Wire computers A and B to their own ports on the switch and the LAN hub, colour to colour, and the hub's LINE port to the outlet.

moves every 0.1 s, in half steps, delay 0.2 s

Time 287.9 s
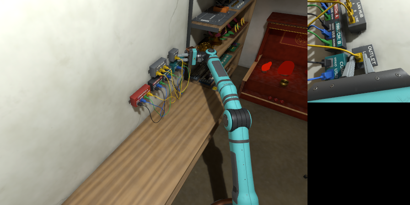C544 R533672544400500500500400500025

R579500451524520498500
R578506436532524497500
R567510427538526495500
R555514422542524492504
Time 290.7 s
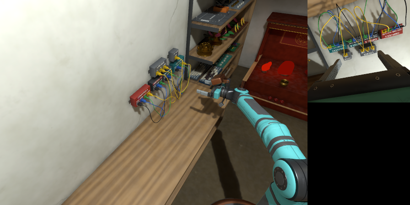C544 R564687476420510560440498420109

R500498497
hold
hold
hold
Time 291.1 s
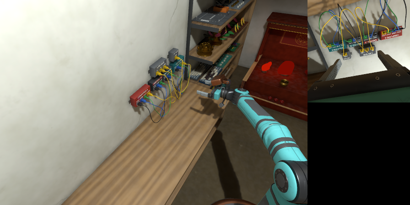C544 R564687476421511560440500420109

hold
hold
hold
hold
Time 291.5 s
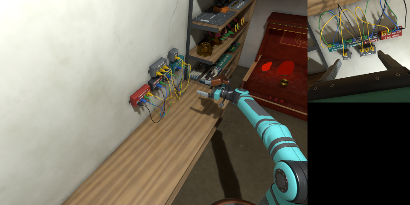C544 R564687476420511560440500420109

hold
hold
hold
hold
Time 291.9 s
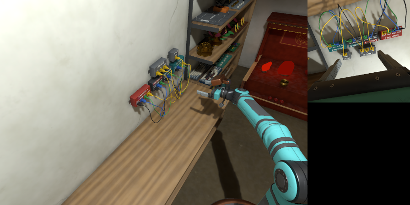C544 R564687476420511560440500420109

done
